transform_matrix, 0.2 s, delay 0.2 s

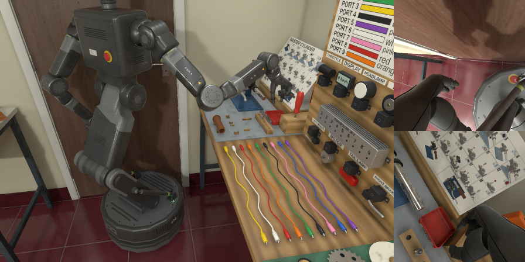R 381 -633 953, -11 -10 -99, 92 -39 -7, 21, tips 15 22 125, 15 72 126, 6 43 74, -10 40 66, -21 39 60. L -70 258 531, -11 -55 -83, 5 -84 54, 96, tips 15 12 123, 21 -106 124, 4 -106 125, -13 -107 122, -28 -104 102. Base. Camera -740 -973 1484, 68 50 -54, 59 -81 0
right matrix: 0.384 0.916 -0.114 0.381 0.913 -0.395 -0.099 -0.633 -0.135 -0.066 -0.989 0.953; gripper: 0.021; thumb: 0.015 0.022 0.125; index: 0.015 0.072 0.126; middle: 0.006 0.043 0.074; ring: -0.010 0.040 0.066; little: -0.021 0.039 0.060
left matrix: 0.993 0.052 -0.108 -0.070 -0.016 -0.837 -0.546 0.258 -0.119 0.544 -0.831 0.531; gripper: 0.096; thumb: 0.015 0.012 0.123; index: 0.021 -0.106 0.124; middle: 0.004 -0.106 0.125; ring: -0.013 -0.107 0.122; little: -0.028 -0.104 0.102
base: 0.000 0.000 0.000

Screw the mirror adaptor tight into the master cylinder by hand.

right matrix: 0.268 0.963 -0.009 0.349 0.963 -0.268 -0.003 -0.585 -0.005 -0.008 -1.000 0.904; gripper: 0.011; thumb: 0.015 0.027 0.124; index: 0.016 0.065 0.125; middle: 0.006 0.043 0.075; ring: -0.010 0.040 0.065; little: -0.022 0.040 0.059
left matrix: 0.993 0.052 -0.108 -0.071 -0.016 -0.837 -0.547 0.257 -0.118 0.545 -0.830 0.531
